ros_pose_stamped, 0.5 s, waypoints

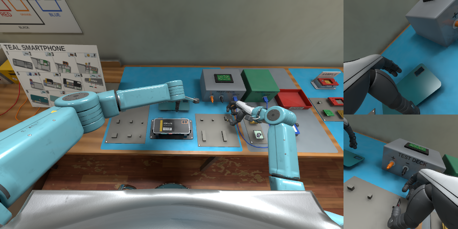R 476 -272 27, 1 43 -90, 100 -4 -1, 26, tips 16 19 106, 16 75 108, 7 43 74. L 560 -25 41, 2 0 -100, -100 1 -2, 88, tips 15 5 125, 21 -98 125, 4 -99 125. Base. Head 0 58. Camera 138 0 587, 53 0 -85, 0 -100 0
right_pose: {position: {x: 0.4761, y: -0.2725, z: 0.0271}, orientation: {x: -0.704, y: -0.675, z: -0.157, w: 0.156}}
right_gripper: {position: 0.0256}
right_thumb: {thumb_x: 0.0161, thumb_y: 0.0187, thumb_z: 0.1064}
right_index: {index_x: 0.0164, index_y: 0.0753, index_z: 0.1076}
right_middle: {middle_x: 0.0066, middle_y: 0.0434, middle_z: 0.0739}
left_pose: {position: {x: 0.5599, y: -0.0250, z: 0.0406}, orientation: {x: -0.703, y: 0.711, z: -0.005, w: 0.006}}
left_gripper: {position: 0.0884}
left_thumb: {thumb_x: 0.0155, thumb_y: 0.0050, thumb_z: 0.1246}
left_index: {index_x: 0.0207, index_y: -0.0983, index_z: 0.1254}
left_middle: {middle_x: 0.0037, middle_y: -0.0986, middle_z: 0.1253}
base: {forward: 0.0000, left: 0.0000, turn_left: 0.000}
head: {pan: 0.001, tilt: 1.013}

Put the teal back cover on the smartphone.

right_pose: {position: {x: 0.4764, y: -0.2722, z: 0.0273}, orientation: {x: -0.704, y: -0.675, z: -0.157, w: 0.156}}
right_gripper: {position: 0.0253}
right_thumb: {thumb_x: 0.0160, thumb_y: 0.0187, thumb_z: 0.1063}
right_index: {index_x: 0.0165, index_y: 0.0753, index_z: 0.1076}
right_middle: {middle_x: 0.0066, middle_y: 0.0434, middle_z: 0.0736}
left_pose: {position: {x: 0.5588, y: -0.0255, z: 0.0216}, orientation: {x: -0.702, y: 0.712, z: -0.005, w: 0.006}}
left_gripper: {position: 0.0883}
left_thumb: {thumb_x: 0.0156, thumb_y: 0.0047, thumb_z: 0.1247}
left_index: {index_x: 0.0207, index_y: -0.0982, index_z: 0.1254}
left_middle: {middle_x: 0.0037, middle_y: -0.0991, middle_z: 0.1252}
base: {forward: 0.0001, left: 0.0001, turn_left: 0.000}
head: {pan: 0.002, tilt: 1.010}
